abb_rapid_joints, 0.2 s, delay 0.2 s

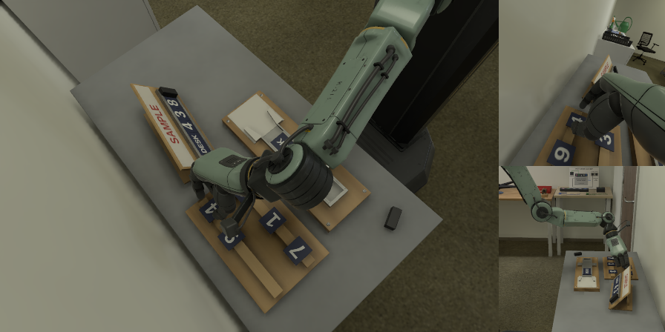R joints -19 19 65 -43 -77 120, 672 42 859, 39 2 -92, 7 -100 1, 20, tips 19 28 148, 20 82 150, 8 52 89, -13 48 79. Torso joints 792. Base. Camera 665 256 1457, -16 -35 -92, -80 59 -9
MoveAbsJ [-18.6,18.8,65.3,-43.3,-77.1,120.0], vmax, fine, tool0;
g_MoveTo 19.9;
Set_thumb [19.5,28.3,147.9];
Set_index [20.0,82.4,149.5];
Set_middle [8.0,52.3,89.0];
Set_ring [-13.4,48.3,79.1];
Set_torso [792.2];
Set_base [0.0,0.0,0.0];

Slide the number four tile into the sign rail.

MoveAbsJ [-18.5,18.8,65.1,-43.3,-76.8,120.2], vmax, fine, tool0;
g_MoveTo 21.1;
Set_thumb [19.3,28.6,148.3];
Set_index [20.0,84.2,150.5];
Set_middle [8.3,52.5,89.4];
Set_ring [-13.4,48.3,80.3];
Set_base [-0.2,0.0,0.0];
